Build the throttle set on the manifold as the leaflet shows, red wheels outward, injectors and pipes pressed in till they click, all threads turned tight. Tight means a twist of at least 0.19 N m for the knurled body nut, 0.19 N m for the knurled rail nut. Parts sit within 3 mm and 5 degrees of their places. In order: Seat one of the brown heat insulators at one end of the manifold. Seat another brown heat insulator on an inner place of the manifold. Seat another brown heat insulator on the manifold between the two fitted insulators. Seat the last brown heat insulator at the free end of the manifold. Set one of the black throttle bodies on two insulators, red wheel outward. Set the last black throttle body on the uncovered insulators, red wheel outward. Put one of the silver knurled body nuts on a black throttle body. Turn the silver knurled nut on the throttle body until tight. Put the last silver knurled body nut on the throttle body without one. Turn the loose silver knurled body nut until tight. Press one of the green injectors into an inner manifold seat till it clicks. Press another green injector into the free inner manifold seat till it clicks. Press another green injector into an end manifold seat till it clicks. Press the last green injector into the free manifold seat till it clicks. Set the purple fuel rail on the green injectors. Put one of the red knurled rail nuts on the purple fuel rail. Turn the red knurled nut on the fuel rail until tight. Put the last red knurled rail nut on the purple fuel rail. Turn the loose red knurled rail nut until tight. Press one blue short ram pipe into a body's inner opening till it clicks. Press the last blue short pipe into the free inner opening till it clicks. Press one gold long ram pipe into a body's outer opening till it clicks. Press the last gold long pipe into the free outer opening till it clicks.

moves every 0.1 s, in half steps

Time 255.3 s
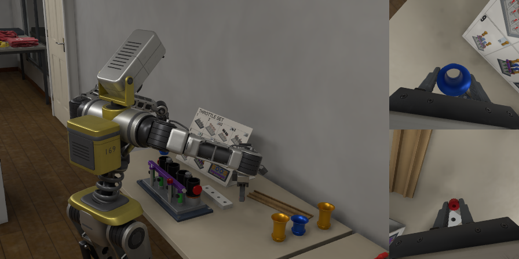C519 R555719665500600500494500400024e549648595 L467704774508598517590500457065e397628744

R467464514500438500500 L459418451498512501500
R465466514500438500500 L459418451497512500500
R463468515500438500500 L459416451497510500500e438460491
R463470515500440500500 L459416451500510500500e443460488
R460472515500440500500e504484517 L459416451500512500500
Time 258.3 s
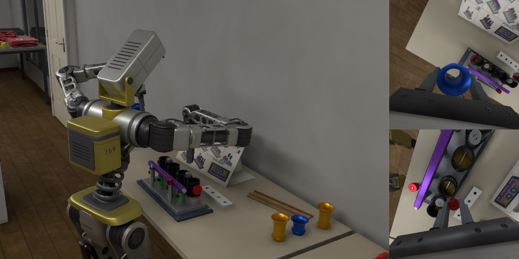C519 R499687687500600500524500597024e545635630 L438648740512598513575500434065e362610735

R459488516500438500500
R459488516500440500500
R457490517500440500500
R457490517501438502500
R459492516501438502500
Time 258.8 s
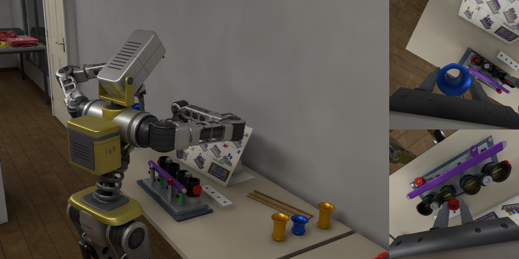C519 R488684691500600500467500594024e539633640 L438648740512598513575500434065e361610735

R459492516500438500500
R459494516500438500500
R459494516500440500500
R459496516500440500500
R459498516500438500500
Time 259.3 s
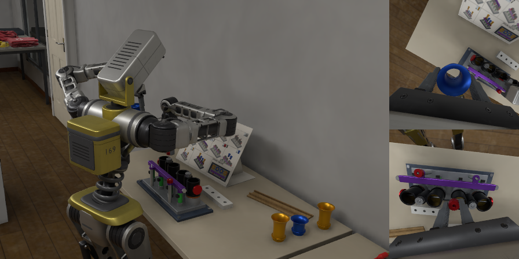C519 R477683695500600500421500561024e532632649 L438648740511598513575500434065e361610735

R459502516501438502500
R459504516501438502500
R460506515500438500500
R462510516500438500500
R462516516500440500500
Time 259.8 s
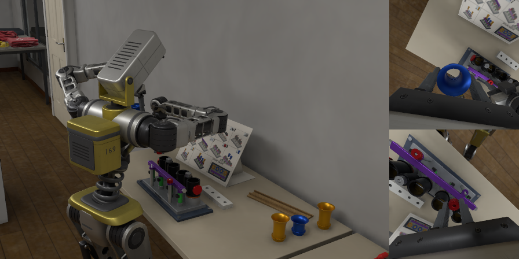C519 R466684700500600499400500507024e524632657 L438648740512598513575500434065e361610735

R463524515501440502500
R468530511503446500500
R478536508502456499500
R487534506500468500500
R494530502500480500500
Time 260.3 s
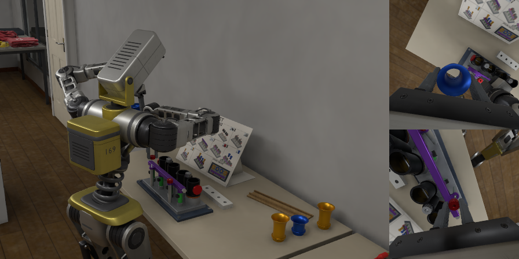C519 R458692703500600500407500463024e518636661 L438648740512598513575500434065e361610735

R497518500
R500506500500498500500
hold
hold
hold
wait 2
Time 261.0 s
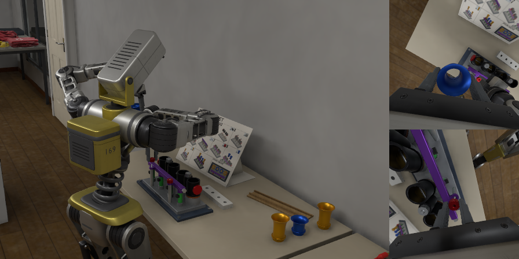C519 R458694703500600500409500459024e517637661 L438648740512598513575500434065e361610735

R499508498
R497516497499500498500
R497518497
R499516498
R500516500
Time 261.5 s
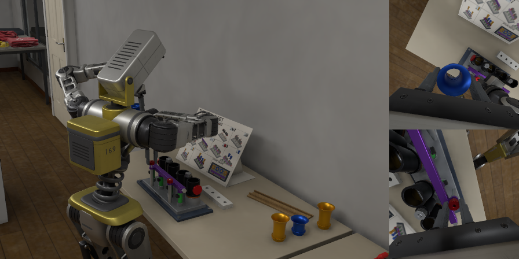C519 R458698702501600499409500459024e517638661 L438648740512598513575500434065e361610735

R500514500
R498510501
R498508501
hold
hold
hold
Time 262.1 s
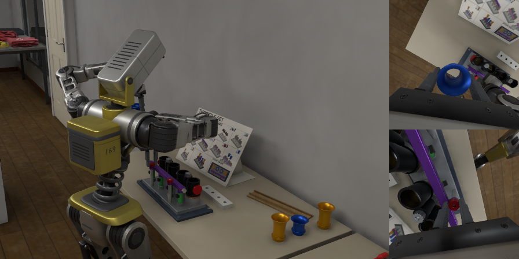C519 R458700702501600499409500459024e516639661 L438648740512598513575500434065e362610735

R500500500500522500500
R500500500500546500500
R500500500500576500500
R500500500500600500500
R500500500502610499500
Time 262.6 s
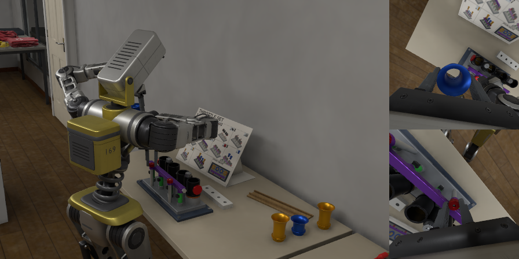C519 R458701702500600499401500511024e516641661 L438648740512598513575500434065e361610735

R497500500502612499500
R497500500502614499500e497520497
R497500500500614500500
R497500500499614498500
R497500500499614498500
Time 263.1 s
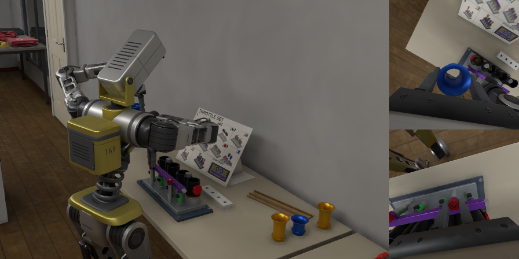C519 R458701702500600499461501592024e516645660 L438648740511598513575500434065e362610735

R497500500499612498500
R496500501499612498500
R496500501499614498500e492524496
R497500503500614500500
R497500503500612500500
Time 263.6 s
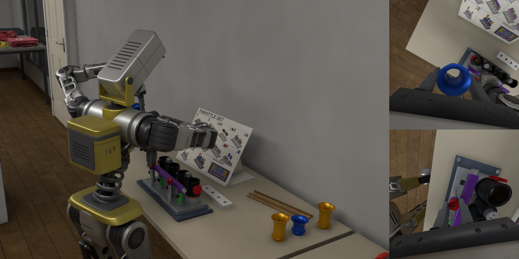C519 R458701702500600499561501580024e515650659 L438648740512598513575500434065e361610735

R497500503502612499500
R497500503502614499500
R497500503502614499500
R498500504502614499500e494508499
R498500504500612497500
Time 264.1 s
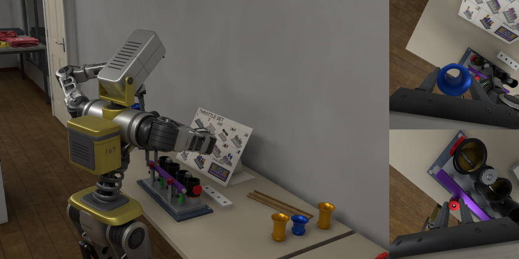C519 R458701702500600499599500487024e514655658 L438648740512598513575500434065e361610735

R498500504500612497500e498494504
R498500504500614497500
R500500503500614497500e497504500
R500500503500614497500e500494503
R500500503500614497500
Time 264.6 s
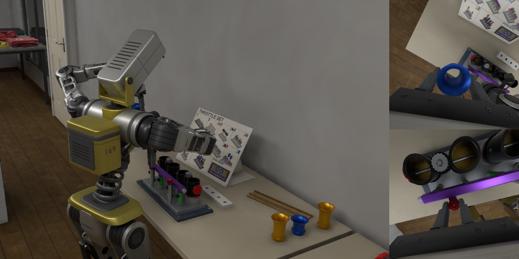C519 R458701702500600499537499407024e514655658 L438648740512598513575500434065e361610735

R500500503500606497500
R500500503499566498500
R500500503500524500500
hold
hold
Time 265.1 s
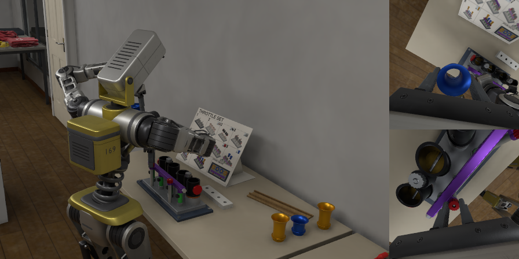C519 R458701702500600499487499401024e513657657 L438648740512598513575500434065e361610735

R500500500500500500500
hold
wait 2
R500500500500476500510
R500500503500450500500
R500500503500422500500
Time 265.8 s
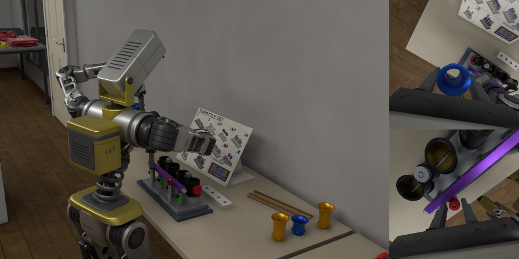C519 R458701703500600499512499401034e513656658 L438648740512598513575500434065e361610735

R500500500500398500500
R502500499500386500500
R500500500498384501500
R500500500498386501500
R500500500500386503500
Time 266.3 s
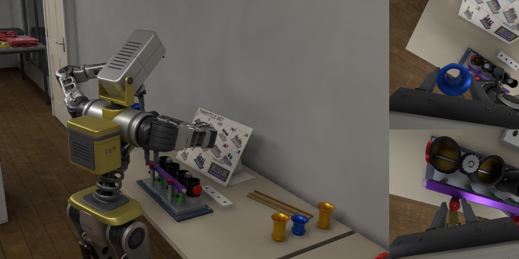C519 R458701702500600499592499460034e515649660 L438648740512598513575500434065e361610735

R500500500501384502500
R500500500500384500500
R499500498500384500500
R500500500498384501500
R500500500500384503500
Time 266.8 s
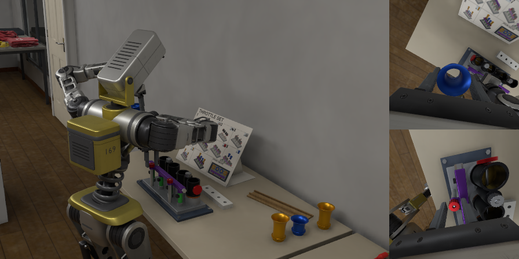C519 R458701703500600499578500562034e516644661 L438648740512598513575500434065e361610735

R500500500500384503500
R500500500500384500500
R500498500500384500500e501490502
R500500500498384501500
R500500500500386503500
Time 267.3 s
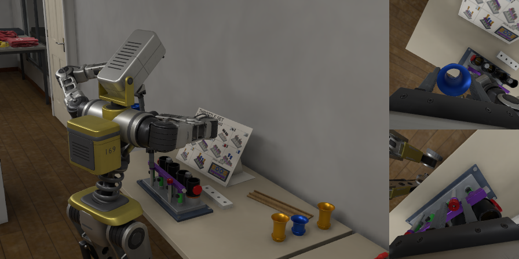C519 R458701702500600499482501598034e516641661 L438648740512598513575500434065e361610735

R500500500501386502500
R500500500500384500500
R500500500498384501500
R500500500498384501500
R500500500500384500500
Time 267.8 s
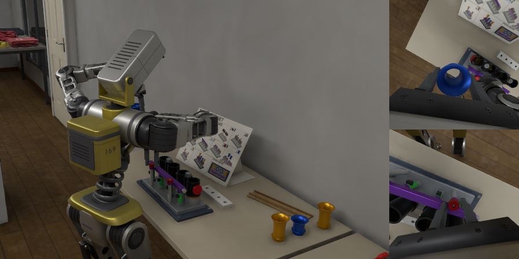C519 R458701702500600499405500531034e516637662 L438648740512598513575500434065e361610735

R500500500500384500500
R500500500498384501500
R500500500500392503500
R500500500501432502500
R500500500500476500500
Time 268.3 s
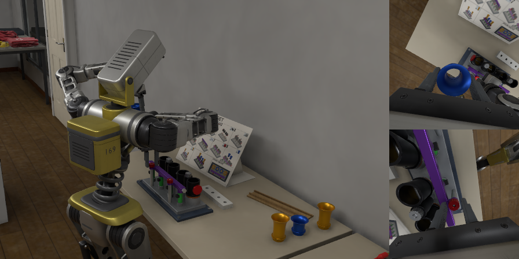C519 R458701702500600499414500450034e516635662 L438648740512598513575500434065e361610735

hold
hold
R500500500500522500466
R500500500500548500500
R499500498500578500500
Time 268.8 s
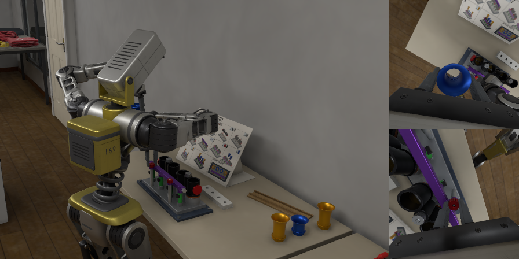C519 R458701703500600499404500472022e516635662 L438648740512598513575500434065e361610735

R499500498500602497500
R499500498499612498500e499514498
R499500498500616500500
R499500498502616499500
R497500500500616497500
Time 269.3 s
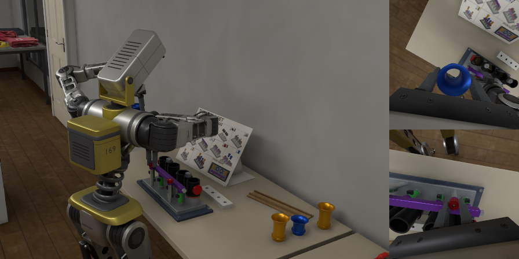C519 R458701702500600499428500569022e517638661 L438648740512598513575500434065e361610735

R497500500499616498500
R497500500500616500500
R496500501500614497500
R496500501499614498500
R496500501500616500500
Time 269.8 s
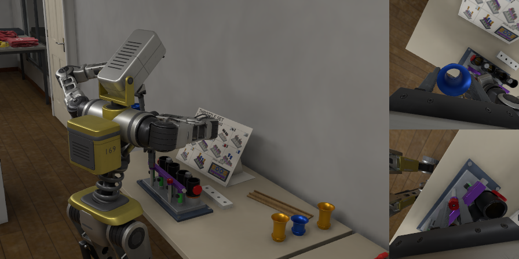C519 R458701702500600499526501596022e517641661 L438648740511598513575500434065e361610735

R496500501502616499500e496520498
R497500503502616499500
R495500504500616500500
R495500504502616499500
R497500503502616499500
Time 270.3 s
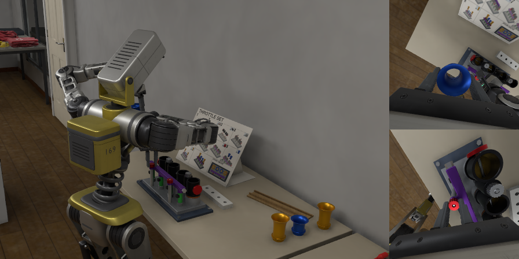C519 R458701702500600499598500522022e516646660 L438648740512598513575500434065e361610735

R498500504502616499500
R498500504502614499500
R498500504500616497500
R498500504500616497500
R500500503500616497500e491528495
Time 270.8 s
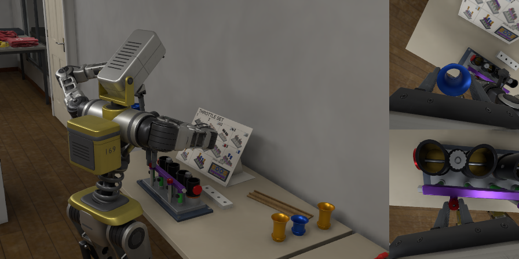C519 R458701702499600499566500425022e515650659 L438648740512598513575500434065e361610735

R500500503500616497500
R500500503500616497500
R500500503500608497500
R501500502500568497500
R501500502499524498500
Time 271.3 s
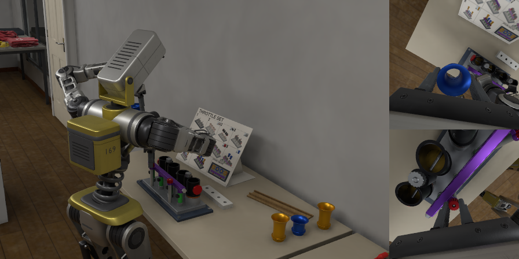C519 R458701702499600500488500401022e513657657 L438648740512598513575500434065e361610735

R501500502499504498500
hold
R501500502499496498511
R501500502499478498500
R500500500499454498500
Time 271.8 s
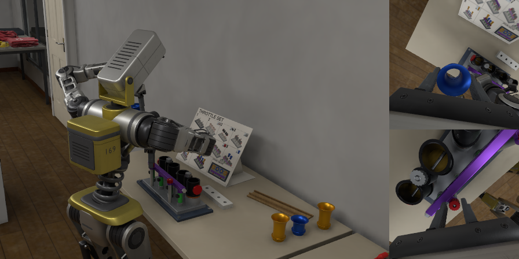C519 R458701703500600499498499400033e513656658 L438648740512598513575500434065e361610735

R500500500500422500500
R500500500500396500500
R502500499500386500500
R500500500498386501500
R500500500498386501500
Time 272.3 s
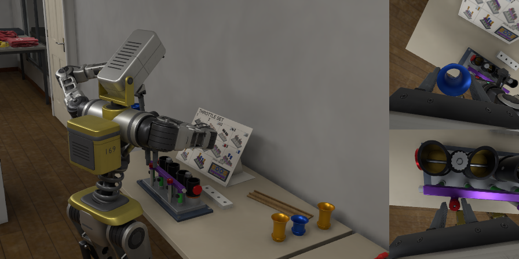C519 R458701702500600499581499442033e515650659 L438648740512598513575500434065e361610735

R500498500498384501500
R500500500500384503500
R500500500501384502500
R500500500501384502500
R500500500500384500500
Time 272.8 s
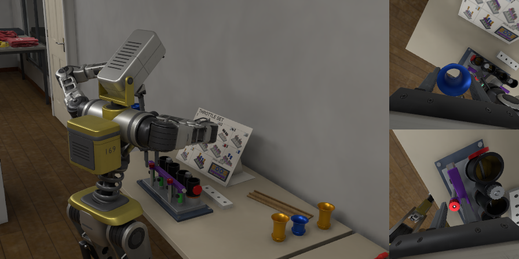C519 R458701702500600499589500545033e516645660 L438648740512598513575500434065e361610735

R500500500498384501500
R499500498498384501500
R500500500500386503500
R500500500501386502500
R500500500500384500500e503492500
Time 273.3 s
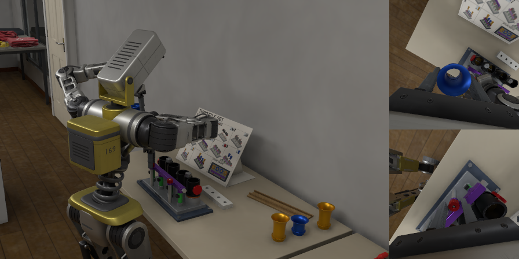C519 R458701702500600500504500600033e516641661 L438648740512598513575500434065e361610735

R500498500500384500500
R500500500498384501500
R500500500498384501500
R500500500500384500500
R500500500501384502500
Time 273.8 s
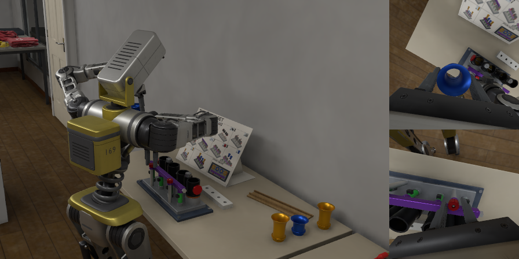C519 R458701702500600499413501550033e516638662 L438648740512598513575500434065e362610735

R500500500498384501500
R500500500498386501500
R500500500500386500500
R500500500500392500500
R500500500498432501500
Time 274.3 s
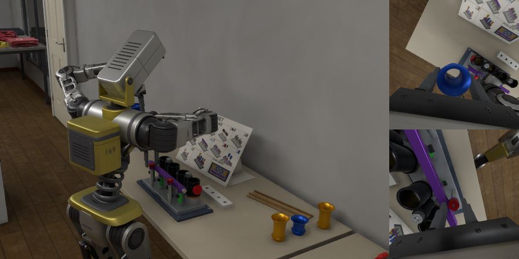C519 R458701702500600499412500453033e516635662 L438648740512598513575500434065e362610735

R500500500498476501500
R500500500500496500500
hold
R500500500500504500467
R500500500500522500500
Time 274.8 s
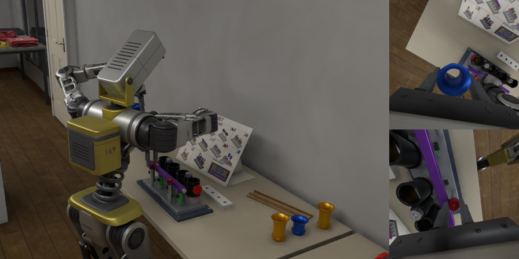C519 R458701702500600499412500452023e516635662 L438648740512598513575500434065e362610735

R500500500500546500500
R500500500500578500500
R500500500502602499500
R499500498502612499500
R499500498500616500500e500516497
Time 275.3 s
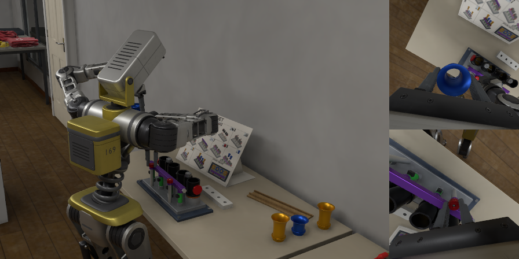C519 R458701702500600499405500532023e517636662 L438648740512598513575500434065e362610735

R497500500499616498500
R497500500499616498500
R497500500500614500500
R497500500500614500500
R497500500500616500500
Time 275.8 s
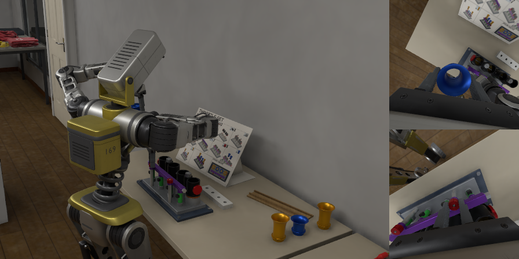C519 R458701702500600499483501599023e517640661 L438648740511598513575500434065e361610735

R496500501502616499500
R496500501502616499500
R497500503500616500500
R497500503500616500500e499520496
R497500503502616499500
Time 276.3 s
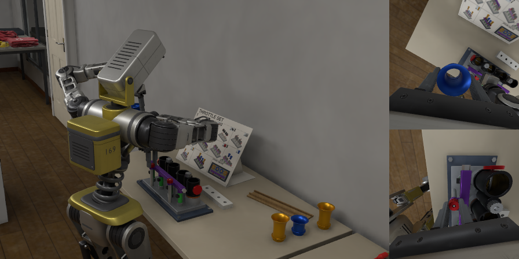C519 R458701702500600499579501561022e516643661 L438648740512598513575500434065e361610735

R497500503502616499500
R497500503502614499500
R498500501502614499500
R498500501502616499500
R498500501500616497500
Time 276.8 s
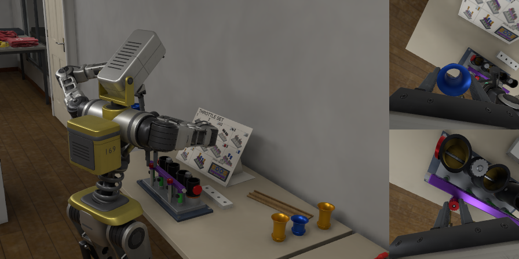C519 R458701702500600499591500459022e516648659 L438648740512598513575500434065e361610735

R498500501499616498500
R498500501499616498500e491528495
R498500501499616498500
R498500501499616498500
R498500501499608498500
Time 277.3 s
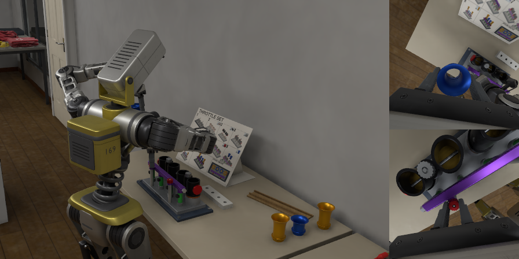C519 R458701702500600499508499400022e514655658 L438648740512598513575500434065e361610735

R498500501499568498500
hold
R498500501500504500500
hold
hold
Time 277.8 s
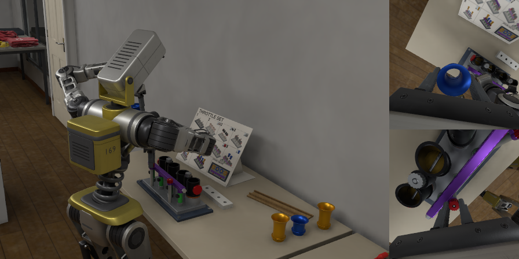C519 R458701702500600499487499401022e513656658 L438648740512598513575500434065e361610735

R498500501500476500511
R498500501500450500500
R500500500500420500500
R500500500498398501500
R500500500498388501500
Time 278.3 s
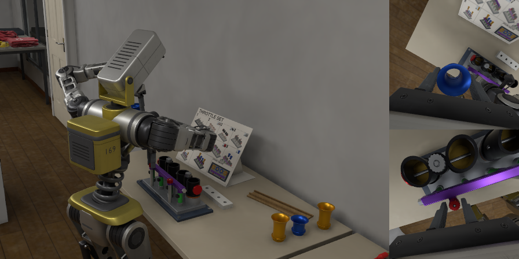C519 R458701702500600499550499414033e514653659 L438648740512598513575500434065e361610735

R500500500501384502500
R500500500501384502500
R503500500500384500500
R500500500498384501500
R500500500498384501500
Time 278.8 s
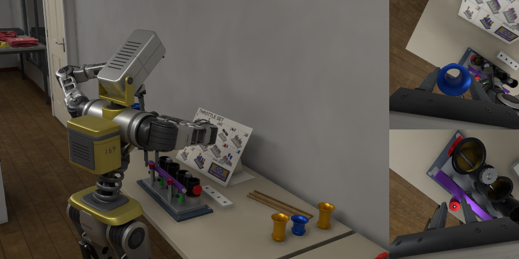C519 R458701702500600499600500504033e516646660 L438648740512598513575500434065e361610735

R500500500500384500500
R500500500501384502500
R500500500500386503500
R500500500498386501500e501492502
R500498500500384500500
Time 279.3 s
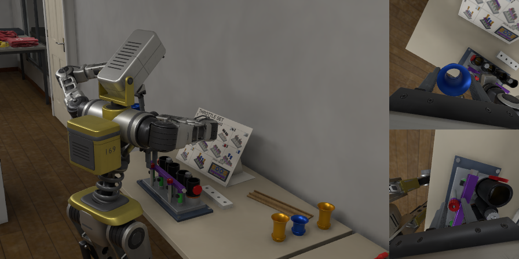C519 R458701702500600499544501590033e516642661 L438648740511598513575500434065e361610735

R500500500500384500500
R500500500498384501500
R500500500498384501500
R500500500500384503500
R500500500500384503500
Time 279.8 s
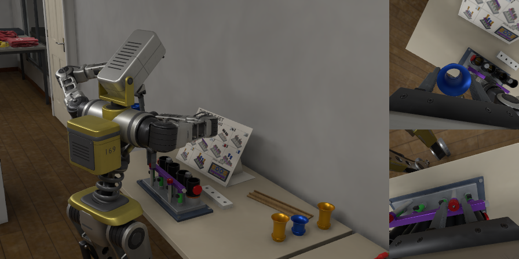C519 R458701702500600499442501581033e516639662 L438648740512598513575500434065e361610735

R500500500500384500500
R500500500500384500500
R500500500498384501500
R500500500498386501500
R500500500501384502500
